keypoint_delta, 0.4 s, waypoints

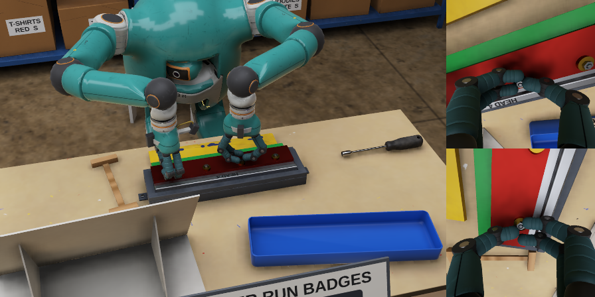R -140 961 1090, 1 100 0, 44 0 -90, 0, tips 0 -10 129, 12 11 131, -12 3 127. L 41 961 1138, 1 100 0, 99 -1 -13, 1, tips 0 11 129, 12 -4 128, -12 -10 131. Base. Camera 1021, 0 63 78, 100 1 0

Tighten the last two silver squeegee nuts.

R500500506519500504481500496t500513491i500485491m500494497 L504500498493500481507500519t500491495i500504499m500510495 B500500500
